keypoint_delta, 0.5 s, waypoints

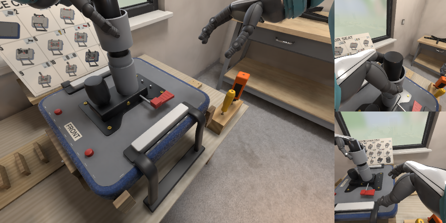R 119 152 353, -63 71 -32, -45 0 89, 77, tips 16 1 125, 24 92 126, 6 93 125. L -122 112 361, 66 72 20, 29 0 -96, 70, tips 15 -4 124, 24 -88 125, 6 -89 125. Base. Camera 542, 0 75 67, 100 0 0

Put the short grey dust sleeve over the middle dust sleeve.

R500500500502500496498500504t500500500i500500500m500500500 L500531501496501512504501484t501484500i499508500m500509500 B500500500
